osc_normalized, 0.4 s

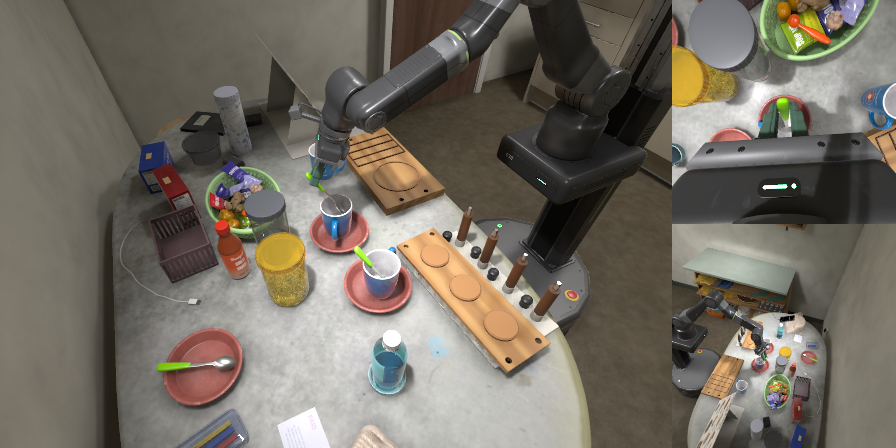R 783 -80 191, 36 -13 -92, -39 -92 -2, 16. Base. Camera 980 571 748, -24 -64 -73, -92 40 -5

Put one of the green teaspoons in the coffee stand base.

[-0.286, -0.186, 0.217, 0.268, -0.123, -0.569, 0.80, 0.000, 0.000, 0.000]
